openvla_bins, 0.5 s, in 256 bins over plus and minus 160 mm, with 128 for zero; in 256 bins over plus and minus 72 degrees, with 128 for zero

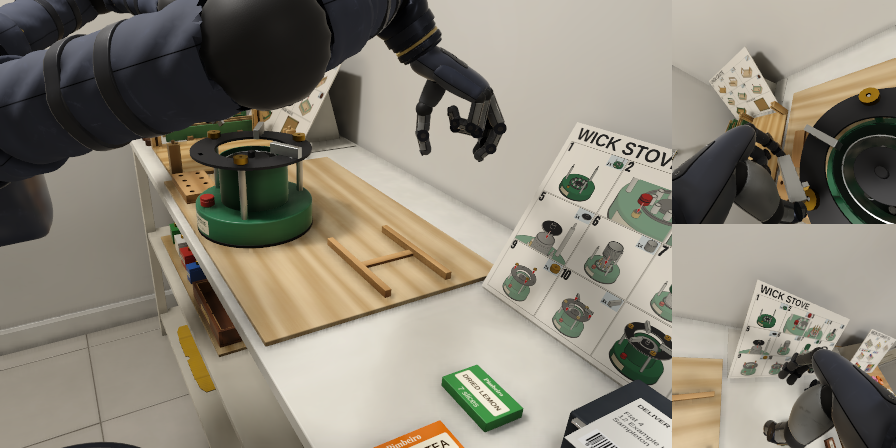R 158 -104 721, -2 90 44, 99 7 -11, 56, tips 15 11 124, 24 82 125, 6 82 126, -10 40 66, -21 39 60. L -228 -226 1065, -13 87 48, -44 38 -82, 41, tips 15 -6 125, 15 -79 125, 6 -45 63, -10 -42 56, -22 -41 51. Base. Camera 479, 2 -90 -43

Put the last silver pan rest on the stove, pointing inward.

128 128 128 128 128 128 148 128 128 128 128 128 128 128 128 128 128 128 128 128 128 128 129 157 71 158 152 181 69 128 128 128 128 128 128 128 128 128 128 127 128 128 127 128 128 128 128
